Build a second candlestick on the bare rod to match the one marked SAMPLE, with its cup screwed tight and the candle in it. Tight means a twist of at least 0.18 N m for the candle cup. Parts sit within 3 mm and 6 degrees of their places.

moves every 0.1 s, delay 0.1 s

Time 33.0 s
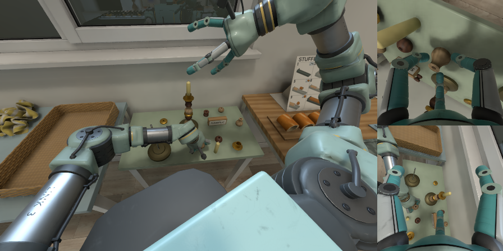C548 R514532350424557530534495594142t500418647i571541647m429541647e613542326 L520640346529588538448548429050t500533647i528484646m472483646e441570295 E471548

hold
hold
Li496502501m504502501
Li497502501m503502501
Li497502501m503502501
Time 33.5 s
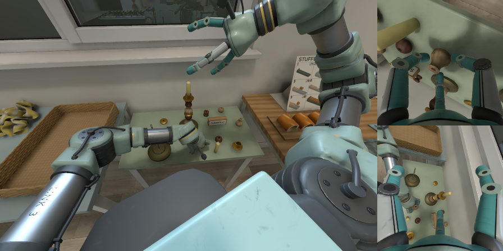C548 R514532350424557530534495594142t500418647i571541647m429541647e613542326 L520641346529588538448548429047t500533647i526485647m473484647e442570295 E471548

Li497502501m504502501
Li496502501m504502501
Li496503500m505503500
Li495503500m506503499
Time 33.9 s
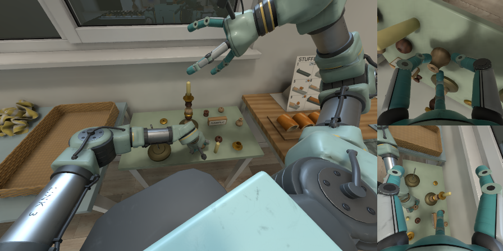C548 R514532350424557530534495594142t500418647i571541647m429541647e613542326 L520641346529588538448548429042t500533647i523487648m477487648e442570295 E471548

Li494503499m506504499
Li494503499m506504499
Li494503499m506504499
Li493503498m507503498
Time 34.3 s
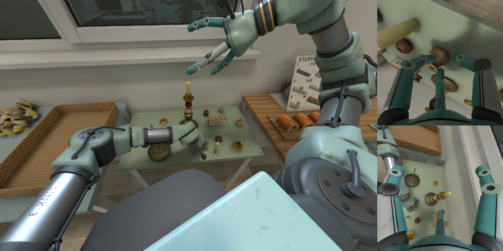C548 R514532350424557530534495594142t500418647i571541647m429541647e613542326 L520641346529588538448548429032t500533647i517490647m483491647e442570295 E471548

Li497502499m503501499
Lm501500500
Li501500500m499499500
L499497499
L499490499
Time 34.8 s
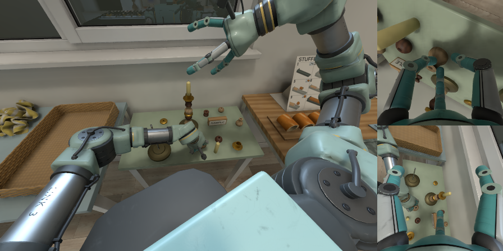C548 R514532350424557530534495594142t500418647i571541647m429541647e613542326 L520641346529588538448548429028t500533647i514492646m486492646e442570295 E471548

L497480498500499501500e498489502
L491467497500497501500e491481502
L483457496500495501500
L473451495500494500500
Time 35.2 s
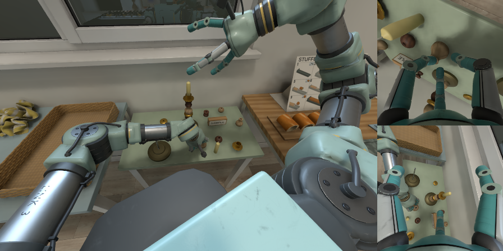C548 R514532350424557530534495594142t500418647i571541647m429541647e613542326 L517631346527588539450547428029t500533647i515492646m485491646e438564296 E471548

L465450493500493500500
L459451492500493500500
L457451492500493500500
L457451493499492500500
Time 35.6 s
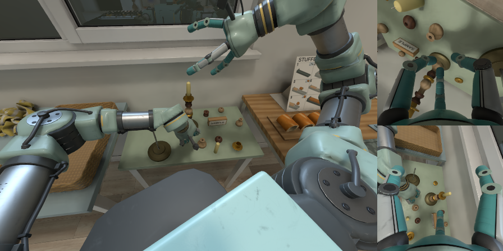C548 R514532350424557530533495594142t500418647i571541647m429541647e613542326 L504613344523588542456548424029t500533647i515492646m485491646e425550294 E471548

L457451493499492501500e466468485
L458451493500491501500
L458452492500492500500
L458451492500492500500
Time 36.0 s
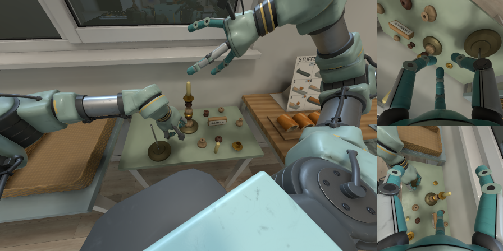C548 R514532350424557530534495594142t500418647i571541647m429541647e613542326 L488596341518588544465547419029t500533647i515492646m485491646e413537288 E471548

L458451492500492500500
L461452492500492500500
L464456493500493500500
L469462494500494500500
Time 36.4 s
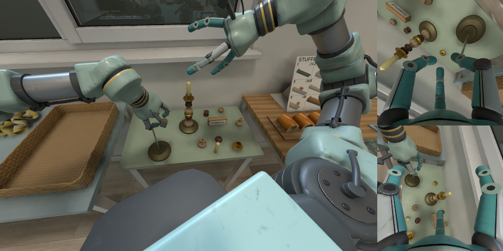C548 R514532350424557530533495594142t500418647i571541647m429541647e613542326 L474579339514588545473547416029t500533647i515492646m485491646e403526279 E471548

L474470494500495500500
L480481495500495500500
L486490496501496500500
hold
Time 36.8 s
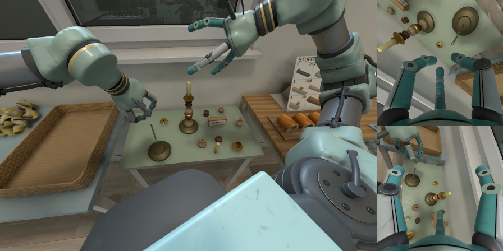C548 R515532350424557530534495594142t500418647i571541647m429541647e613542326 L466571338512588546478548415029t500533647i515492646m485491646e399520273 E471548

hold
hold
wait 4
L505504499500502500500i514492500m486492500
L513511500499505500500
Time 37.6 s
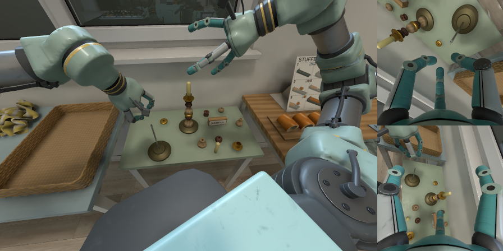C548 R515532350424557530534495594142t500418647i571541647m429541647e613542326 L465571338511588547478548415029t500533647i515492646m485491646e399521273 E471548

L524522502499508500500e513519518
L533530505500509500500e519524523
L539537506500509500500e524528526
L542540506500509500500e527529526
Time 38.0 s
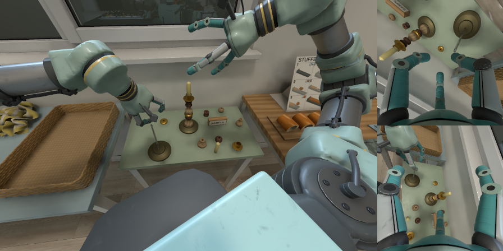C548 R515532350424557530534495594142t500418647i571541647m429541647e613542326 L474579339515588545470547417050t500533647i528484647m472484647e405528281 E471548

L543541505500510500500e529531525
L543541504501510499500
L543542503501510499500
L543541503501511499500
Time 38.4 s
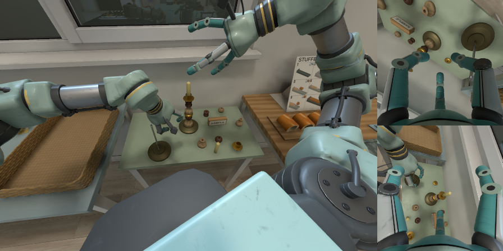C548 R514532350424557530534495594142t500418647i571541647m429541647e613542326 L490595342521588542461547421050t500533647i529484647m471483647e415539289 E471548

L543542504501511500500
L543542504501510499500
L542541505501509499500
L539539505501508499500e533535509
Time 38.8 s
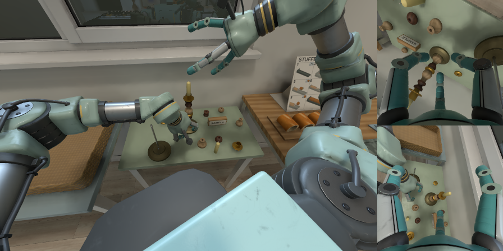C548 R514532350424557530534495594142t500418647i571541647m429541647e613542326 L506611343527588540451548427050t500533647i529484647m471483647e428550295 E471548

L532535505501508499500e529533506
L524531503501507499500e522528503
L515523503e515521501
L509516501501503500500e510515500
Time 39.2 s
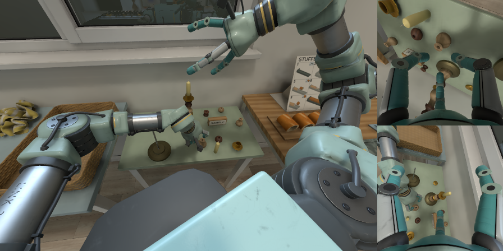C548 R514532350424557530534495594142t500418647i571541647m429541647e613542326 L518624346531587537444549433050t500533647i529484647m471483647e436560296 E471548

hold
L501502499501501500500
hold
hold
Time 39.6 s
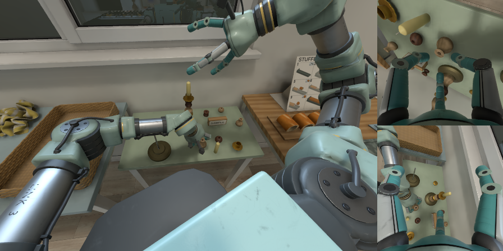C548 R514532350424557530534495594142t500418647i571541647m429541647e613542326 L519627346532587538443549434050t500533647i529484647m471483647e437562296 E471548

hold
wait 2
L502504500
L503510501500500499500
L505518502
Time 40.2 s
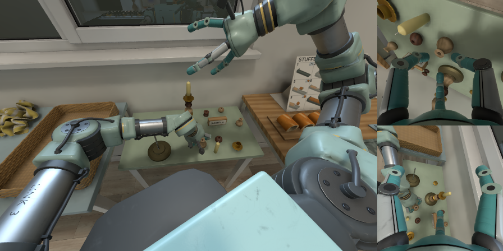C548 R514532350424557530534495594142t500418647i571541647m429541647e613542326 L520629347532587538443550434050t500533647i529484647m471483647e438564296 E471548

L505523504
L504523504
L503521503
L503515502
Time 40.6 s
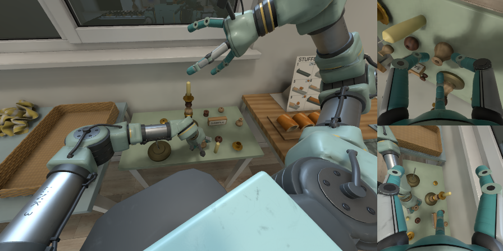C548 R514532350424557530534495594142t500418647i571541647m429541647e613542326 L522638348533587537444550434050t500533647i529484647m471483647e441570295 E471548

L502510501
L501504500
hold
hold
